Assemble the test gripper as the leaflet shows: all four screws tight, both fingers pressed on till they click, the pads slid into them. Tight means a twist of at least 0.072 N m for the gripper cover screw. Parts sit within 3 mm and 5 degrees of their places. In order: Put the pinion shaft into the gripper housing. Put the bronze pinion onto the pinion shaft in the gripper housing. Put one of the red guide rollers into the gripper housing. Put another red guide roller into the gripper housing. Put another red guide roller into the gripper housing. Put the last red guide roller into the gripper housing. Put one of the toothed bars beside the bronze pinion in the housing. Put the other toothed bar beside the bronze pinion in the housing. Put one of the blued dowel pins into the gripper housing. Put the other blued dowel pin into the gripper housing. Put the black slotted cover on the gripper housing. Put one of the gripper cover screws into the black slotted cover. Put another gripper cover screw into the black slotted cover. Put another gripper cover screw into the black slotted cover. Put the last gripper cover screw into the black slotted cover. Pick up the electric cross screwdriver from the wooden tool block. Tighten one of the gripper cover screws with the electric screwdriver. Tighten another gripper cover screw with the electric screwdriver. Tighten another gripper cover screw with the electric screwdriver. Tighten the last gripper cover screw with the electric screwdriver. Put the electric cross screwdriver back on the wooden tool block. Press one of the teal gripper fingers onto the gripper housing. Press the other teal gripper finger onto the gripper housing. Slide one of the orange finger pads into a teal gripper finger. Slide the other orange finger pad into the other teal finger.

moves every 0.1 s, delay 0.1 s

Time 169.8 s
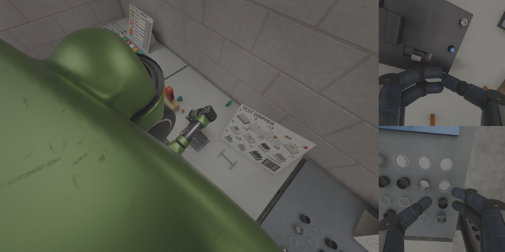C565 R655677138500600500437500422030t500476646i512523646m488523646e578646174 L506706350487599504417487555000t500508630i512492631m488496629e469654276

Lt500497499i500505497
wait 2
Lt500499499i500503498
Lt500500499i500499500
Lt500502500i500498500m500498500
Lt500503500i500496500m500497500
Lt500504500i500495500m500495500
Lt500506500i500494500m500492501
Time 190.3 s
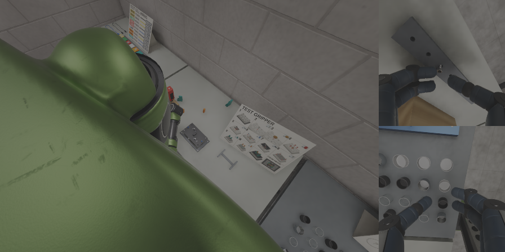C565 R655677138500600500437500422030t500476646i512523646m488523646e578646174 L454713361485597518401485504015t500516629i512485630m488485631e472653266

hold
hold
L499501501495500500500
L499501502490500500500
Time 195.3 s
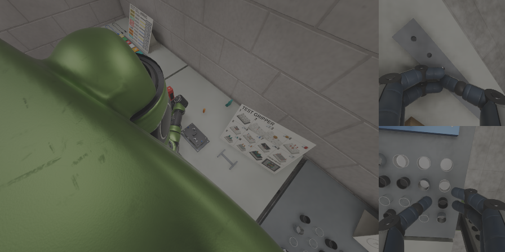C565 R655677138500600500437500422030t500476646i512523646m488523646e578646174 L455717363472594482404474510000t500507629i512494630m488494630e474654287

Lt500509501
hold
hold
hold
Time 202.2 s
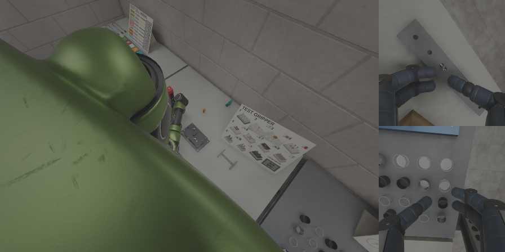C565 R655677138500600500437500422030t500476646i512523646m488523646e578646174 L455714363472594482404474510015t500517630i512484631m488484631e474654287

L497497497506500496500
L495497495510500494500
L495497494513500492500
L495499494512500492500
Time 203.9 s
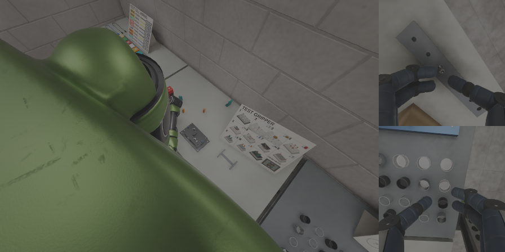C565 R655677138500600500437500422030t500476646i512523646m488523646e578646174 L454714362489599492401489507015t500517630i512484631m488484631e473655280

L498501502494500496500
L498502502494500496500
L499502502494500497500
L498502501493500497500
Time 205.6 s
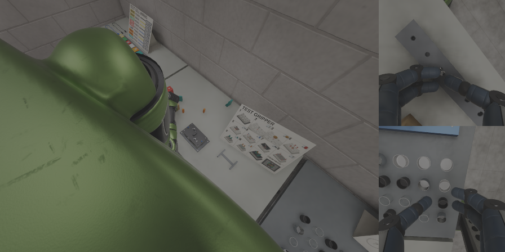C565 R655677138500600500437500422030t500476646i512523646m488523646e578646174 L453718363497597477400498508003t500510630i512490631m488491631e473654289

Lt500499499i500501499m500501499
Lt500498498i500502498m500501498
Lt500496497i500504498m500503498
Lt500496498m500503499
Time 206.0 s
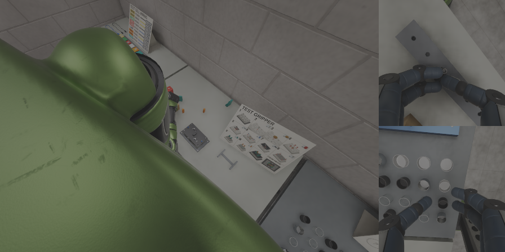C565 R655677138500600500437500422030t500476646i512523646m488523646e578646174 L453718363497597477400498508000t500507629i512493630m488493630e473654289

hold
hold
Lt500501500i500502499m500501500
Lt500505501i500497500m500496501
Lt500510502i500493500m500491501
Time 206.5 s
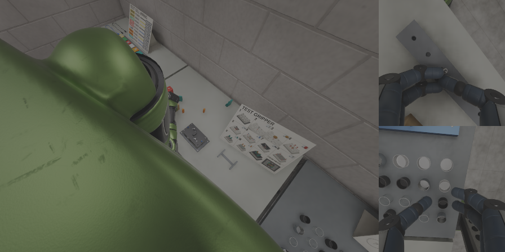C565 R655677138500600500437500422030t500476646i512523646m488523646e578646174 L453718363497597477400498508000t500506628i512493630m488495630e473654289

Lt500511502i500491500m500490501
Lt500508501
hold
hold
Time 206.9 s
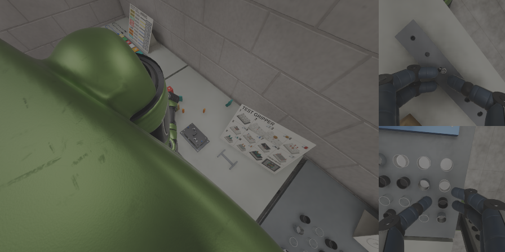C565 R655677138500600500437500422030t500476646i512523646m488523646e578646174 L453718363497597477400498508015t500517630i512485630m488485631e473654289

hold
L499498500
L499494500
L499490500
L499488499
L499490499
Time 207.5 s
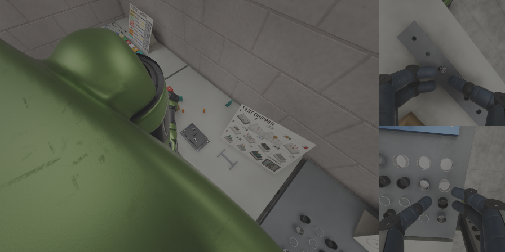C565 R655677138500600500437500422030t500476646i512523646m488523646e578646174 L453716363497597477400498508015t500517630i512484630m488485631e473654288

hold
L499498500
hold
hold
L499499499504500502500
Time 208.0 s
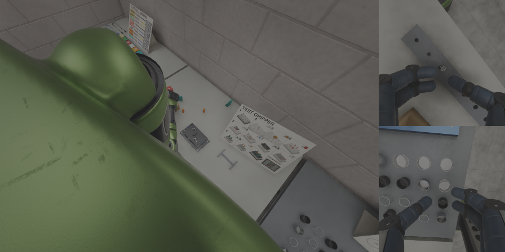C565 R655677138500600500437500422030t500476646i512523646m488523646e578646174 L453714363497597477400498508015t500517630i512484630m488485631e473654288

L500499498508500504500
L501499496513500507500
L501498495515500508500
L501499495515500507500
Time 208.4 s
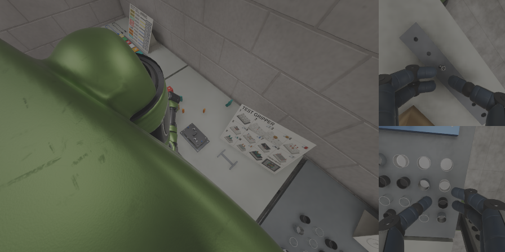C565 R655677138500600500437500422030t500476646i512523646m488523646e578646174 L454713362491599487401492507015t500517630i512484630m488485631e473655281

L500500496512500506500
hold
L499501500503500502500
hold
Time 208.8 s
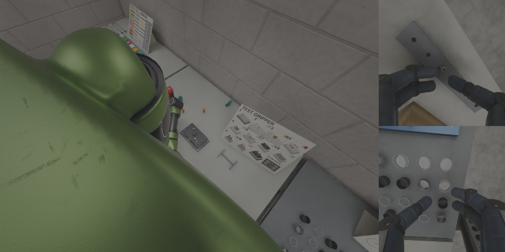C565 R655677138500600500437500422030t500476646i512523646m488523646e578646174 L454713362484599500401484506015t500517630i512484630m488485631e473654275

hold
hold
L498500500500500497500
L498500500500500495500
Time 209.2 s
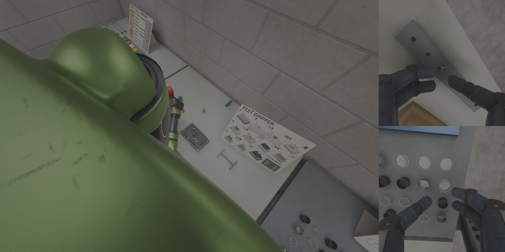C565 R655677138500600500437500422030t500476646i512523646m488523646e578646174 L454713362485599501401485506015t500517630i512484630m488485631e473654275

L498500500500500493500
L498501500500500493500
L498501501500500493500
L497501501500500493500
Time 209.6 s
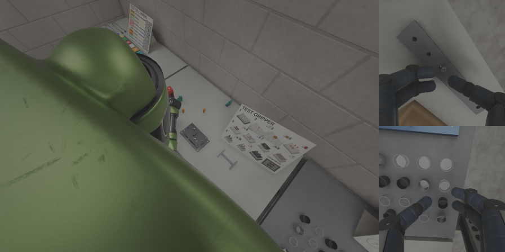C565 R655677138500600500437500422030t500476646i512523646m488523646e578646174 L454713362492600501400492505015t500517630i512484630m488485631e473654274

L497501501500501493500
L497501500500500493500
L498501500500500493500
L498501500500500493500
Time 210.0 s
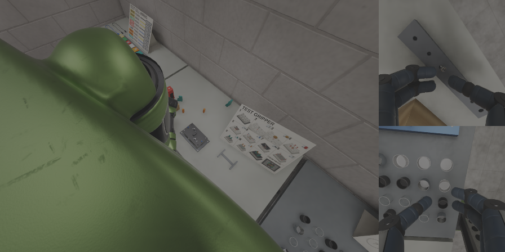C565 R655677138500600500437500422030t500476646i512523646m488523646e578646174 L453714362500600500400500506015t500517630i512484630m488485631e473654275

L498502500500500493500
L497503500500500493500
L498507500500500495500
L498511500500500497500
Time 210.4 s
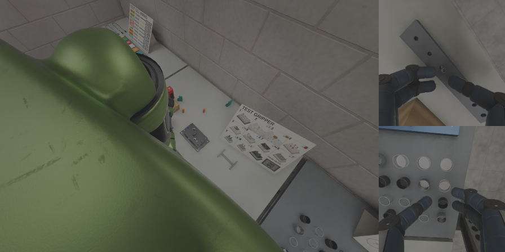C565 R655677138500600500437500422030t500476646i512523646m488523646e578646174 L453715362509600500401509506015t500517630i512484630m488485631e474654275

L499510500
hold
hold
hold
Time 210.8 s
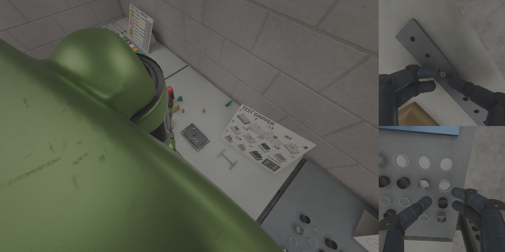C565 R655677138500600500437500422030t500476646i512523646m488523646e578646174 L453718362511599500401511506015t500517630i512484630m488485631e474655275

Lt500495500i500505500m500505500
hold
Lt500495500i500505500m500505500
Lt500495500i500505500m500505500
Lt500495500i500505500m500505500
Lt500495500i500505500m500505500
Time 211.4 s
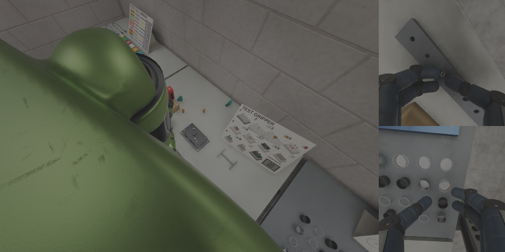C565 R655677138500600500437500422030t500476646i512523646m488523646e578646174 L453718362510599500401510506003t500510630i512490631m488491631e474655275

Lt500499499i500500499m500501499
Lt500499498i500502498m500501498
Lt500498497
Lt500497498i500504499m500502499
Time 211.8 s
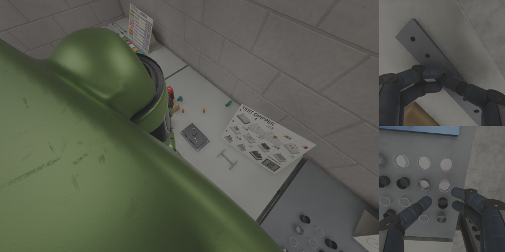C565 R655677138500600500437500422030t500476646i512523646m488523646e578646174 L453717362510599500401510506000t500508629i512491630m488494630e474655275

hold
hold
L498498500
L498497500t500497499i500504498
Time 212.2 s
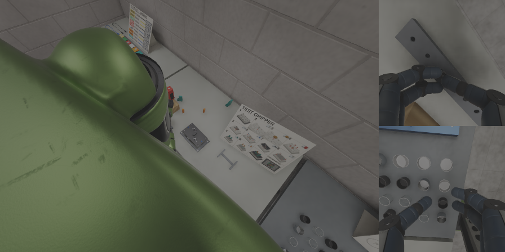C565 R655677138500600500437500422030t500476646i512523646m488523646e578646174 L453717362510599500401510506000t500508629i512491631m488495629e474655275

L498497500
hold
hold
hold
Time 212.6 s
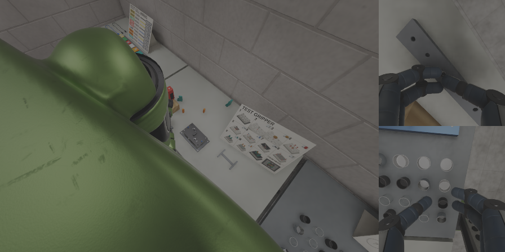C565 R655677138500600500437500422030t500476646i512523646m488523646e578646174 L453717362510599500401510506000t500508629i512491631m488495629e474655275

L498496500
L497493501
L498489501500501500500
L501487501500503500500
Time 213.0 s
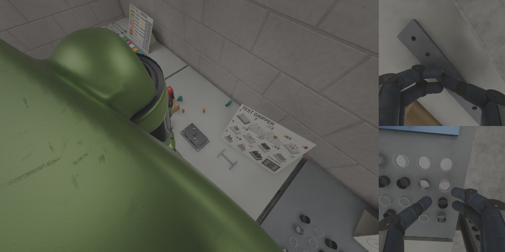C565 R655677138500600500437500422030t500476646i512523646m488523646e578646174 L452715362510599500401510506000t500508629i512491631m488495629e474655275

L507484500500505501500
L514483500500507501500
L522483500500509502500
L528483500500511502500
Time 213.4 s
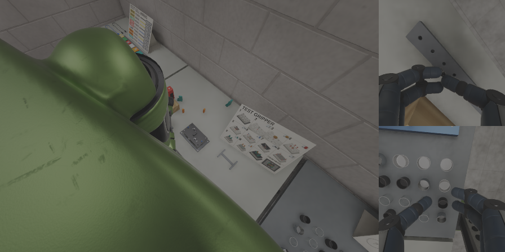C565 R655677138500600500437500422030t500476646i512523646m488523646e578646174 L456709362509600500401509512000t500508629i512491631m488495629e474654274

L533485499501514503500
L536486496501515503500
L538488494501516503500
L538489493501515502500
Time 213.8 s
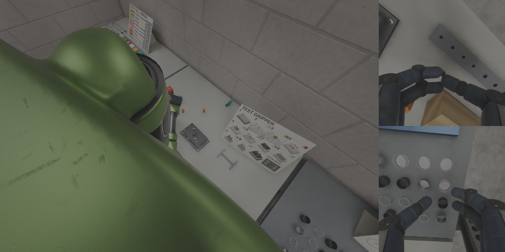C565 R655677138500600500437500422030t500476646i512523646m488523646e578646174 L468704361505600500404505529000t500508629i512491631m488495629e472654271

L537491491501515502500
L536491489501515502500
L534492486501516502500
L533492485501516502500
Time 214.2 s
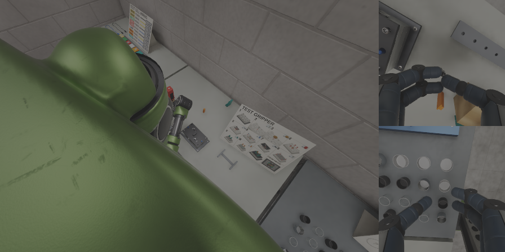C565 R655677138500600500437500422030t500476646i512523646m488523646e578646174 L481700358501600501411501546000t500508629i512491631m488495629e468654268

L532494482501516502500
L531494481502516502500
L530495479502515502500i500505497
L528495477502515502500
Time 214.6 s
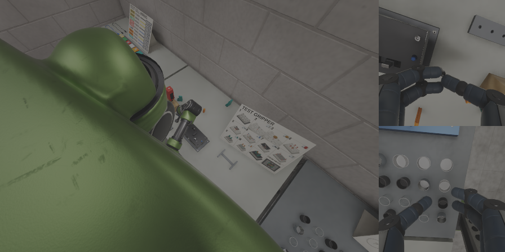C565 R655677138500600500437500422030t500476646i512523646m488523646e578646174 L493698352498600503422496563000t500508629i512491631m488495629e463653265

L527496475502515502500
L525496473502516502500
L524497472502516501500
L522497470502516501500
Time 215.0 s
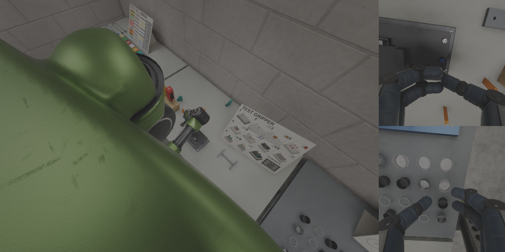C565 R655677138500600500437500422030t500476646i512523646m488523646e578646174 L503696343495600507436492576000t500508629i512491631m488496629e456652265

L520498468502516501500
L519499467502515501500
L517501466502515501500
L515502464502515501500
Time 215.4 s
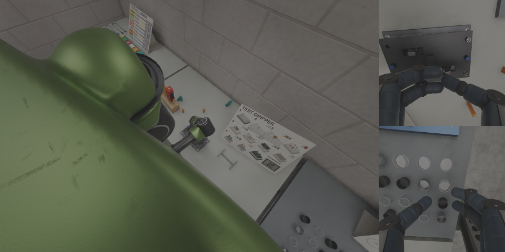C565 R655677138500600500437500422030t500476646i512523646m488523646e578646174 L510696333495599510450488586000t500508629i512491631m488496629e449650266

L513504463502515501500
L511506464502515501500
L508509468502513501500
L506512472501512500500
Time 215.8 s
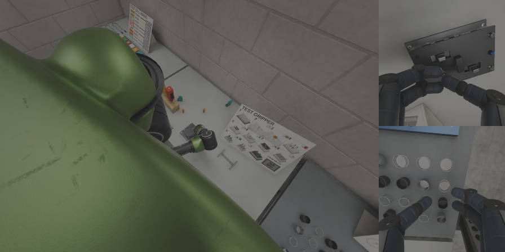C565 R655677138500600500437500422030t500476646i512523646m488523646e578646174 L516697318495599516469484594000t500508629i512491631m488496629e440648274

L504515480501509500500
L502515487500507500500
L500511494
hold
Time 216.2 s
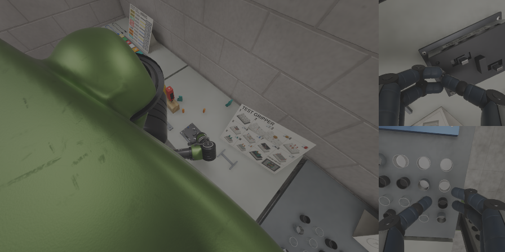C565 R655677138500600500437500422030t500476646i512523646m488523646e578646174 L518702311496598518480482596000t500508629i512491631m488496629e437647279

hold
hold
L498500500501500500500
L498500499503500501500
L498501499504500502500
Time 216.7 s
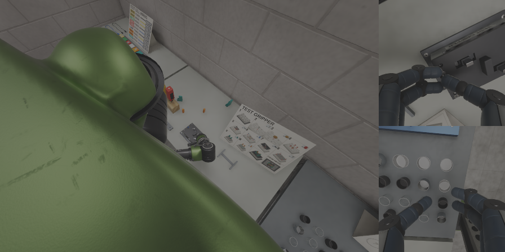C565 R655677138500600500437500422030t500476646i512523646m488523646e578646174 L518703311496598518480482596000t500508629i512491631m488496629e437647279

L498501500505500502500
L498501500504500502500
L497500500504500501500
L498500500
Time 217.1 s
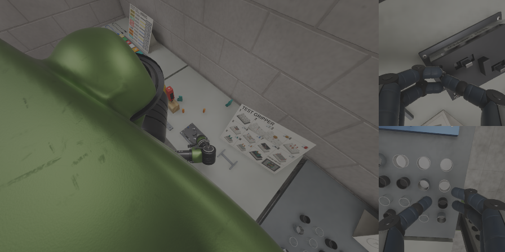C565 R655677138500600500437500422030t500476646i512523646m488523646e578646174 L517703311494597523481476595000t500508629i512491631m488496629e438648281

hold
hold
L499503500
L499505500500500501500
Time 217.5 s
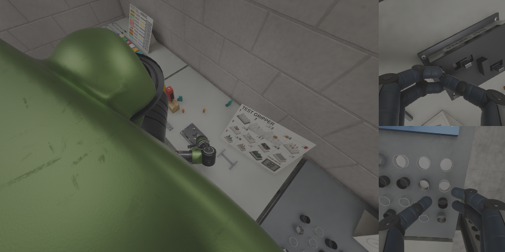C565 R655677138500600500437500422030t500476646i512523646m488523646e578646174 L517703311494597525481474595000t500508629i512491631m488496629e438648282

L499507501
L499506501
L499506501
L499505500
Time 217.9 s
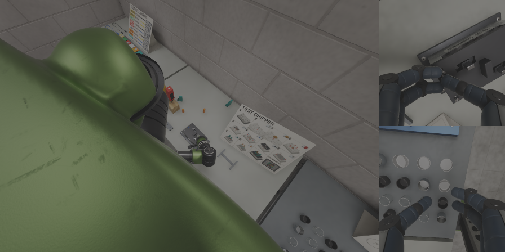C565 R655677138500600500437500422030t500476646i512523646m488523646e578646174 L517706311493597525481474595000t500508629i512491631m488496629e438648282

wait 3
Lt500498499i500503498
Lt500499500i500501500
Lt500501500i500499500m500499500
Lt500502500i500498500m500497500
Lt500504500i500496500m500496500
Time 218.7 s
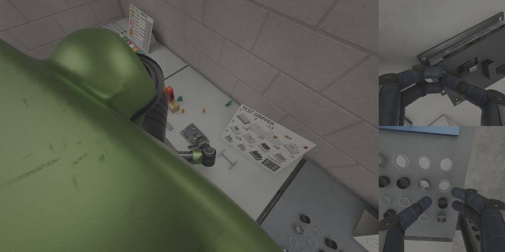C565 R655677138500600500437500422030t500476646i512523646m488523646e578646174 L517707311493597525481474595000t500509630i512491630m488495629e438648282

Lt500506500i500494500m500493500
Lt500506500m500492501
hold
Li500498500
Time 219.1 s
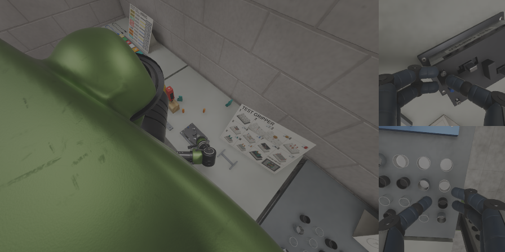C565 R655677138500600500437500422030t500476646i512523646m488523646e578646174 L517707311493597525481474595011t500515630i512486630m488487630e438648282

Lm500498501
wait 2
L497495500
L495490498
L489489492
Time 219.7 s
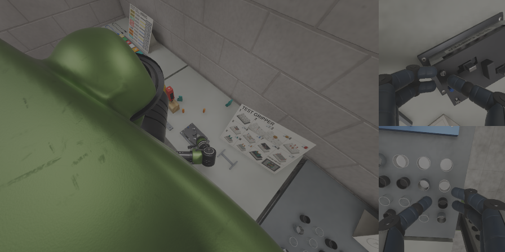C565 R655677138500600500437500422030t500476646i512523646m488523646e578646174 L516705311493597525481474595014t500516630i512485631m488485631e438648282

L483491487
L480493484
L481494485
L487496490
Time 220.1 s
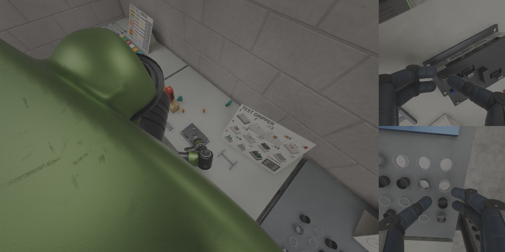C565 R655677138500600500437500422030t500476646i512523646m488523646e578646174 L510702306493596525481474595014t500516630i512485631m488485631e433645287

hold
hold
hold
hold
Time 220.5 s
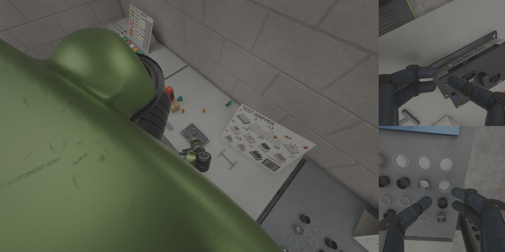C565 R655677138500600500437500422030t500476646i512523646m488523646e578646174 L509702304493597525481474595014t500516630i512485631m488485631e432645288

Lt500507506i500493506m500493506
Lt500526516i500475516m500475516
Lt500546517i500460517m500459517
Lt500548510i500453510m500453510
